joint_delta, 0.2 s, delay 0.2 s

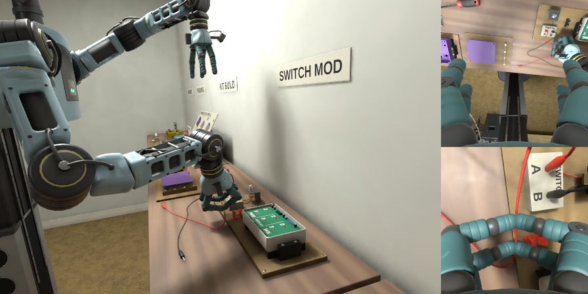R joints 8 33 -21 99 44 -75 32, 475 -211 40, 25 29 -92, 96 -21 19, 0, tips 19 -3 110, 19 6 110, -19 5 110, -19 -5 111. L joints 119 2 -102 55 -60 98 -38, 519 -5 436, 0 0 -100, 0 -100 0, 112, tips 19 66 131, 19 -66 131, -19 -66 131, -19 66 131. Torso joints 826. Base. Camera 235 -852 361, 35 91 -21, 92 -37 -7

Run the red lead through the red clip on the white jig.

R682457396342440331486500t500515487i500479479m500480480r500521478 L501501500502500500501500
